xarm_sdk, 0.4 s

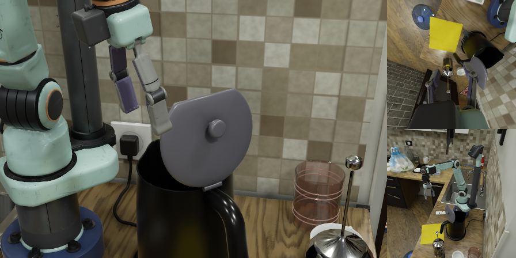R 323 19 399, -1 19 -98, -100 -3 0, 48. Camera 722 -188 604, -74 49 -46, 56 83 -1
arm.set_servo_cartesian([323.5, 19.1, 398.7, 180.0, 10.8, -88.3])
arm.set_gripper_position(448)

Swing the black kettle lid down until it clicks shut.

arm.set_servo_cartesian([313.8, 35.0, 389.1, 186.3, 19.1, -68.2])
